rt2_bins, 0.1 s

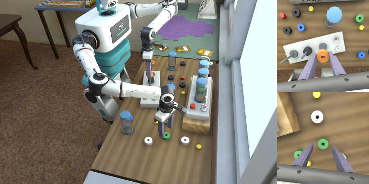R 552 -324 55, -1 0 -100, -25 -97 0, 64. L 340 -47 181, 0 0 -100, 27 -96 0, 41. Base. Camera 795 -985 946, -38 65 -66, 89 45 -7

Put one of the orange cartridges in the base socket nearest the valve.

0 128 128 127 128 128 128 127 128 128 128 128 128 128 194 128 128 128
